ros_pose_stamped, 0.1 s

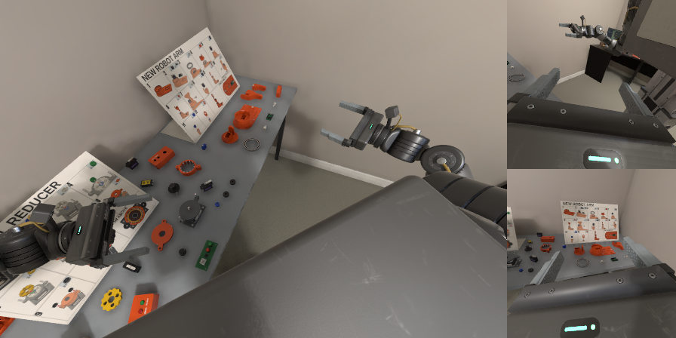R 427 -472 318, 91 42 -7, 42 -85 31, 110. L 341 124 315, -20 -98 -7, -98 20 -1, 110. Base. Camera 115 -32 714, 51 -25 -82, -44 -90 0
right_pose: {position: {x: 0.4269, y: -0.4718, z: 0.3176}, orientation: {x: -0.681, y: -0.267, z: -0.681, w: 0.040}}
right_gripper: {position: 0.1100}
left_pose: {position: {x: 0.3413, y: 0.1242, z: 0.3151}, orientation: {x: 0.461, y: -0.568, z: 0.433, w: 0.527}}
left_gripper: {position: 0.1100}
base: {forward: 0.0000, left: 0.0000, turn_left: 0.000}

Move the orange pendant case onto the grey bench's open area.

right_pose: {position: {x: 0.4266, y: -0.4717, z: 0.3177}, orientation: {x: -0.681, y: -0.267, z: -0.681, w: 0.040}}
left_pose: {position: {x: 0.3412, y: 0.1243, z: 0.3151}, orientation: {x: 0.461, y: -0.568, z: 0.433, w: 0.527}}
base: {forward: 0.0530, left: 0.0001, turn_left: 0.002}
